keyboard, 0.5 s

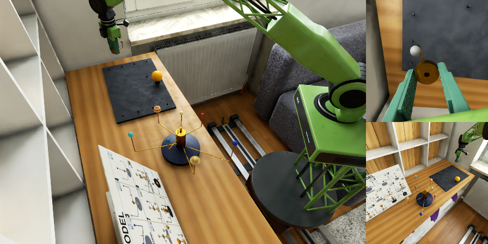R -334 645 1034, -1 100 1, 68 1 -73, 37. Base. Camera 786, 1 75 66, 100 -1 0

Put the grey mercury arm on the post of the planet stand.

> d62 r37 s94 e12 x37
